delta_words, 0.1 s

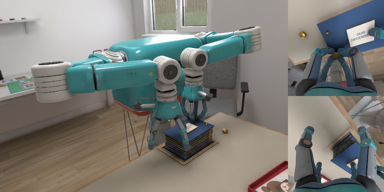R 49 359 576, 1 100 0, 78 -1 63, 126, tips 0 -73 123, 72 0 123, 0 73 123, -72 0 123. L 154 362 699, 1 100 -1, -43 -1 -90, 16, tips 0 15 122, 14 0 122, 0 -14 122, -15 0 122. Base. Camera 1308, -3 36 93, 100 8 0

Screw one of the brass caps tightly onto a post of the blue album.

R down 2 tipleft 1 close 9t500500500i501500499m500496502r500500500 L up 1 cw 21 close 15t500492496i490500494m500511495r510500495 B500500500
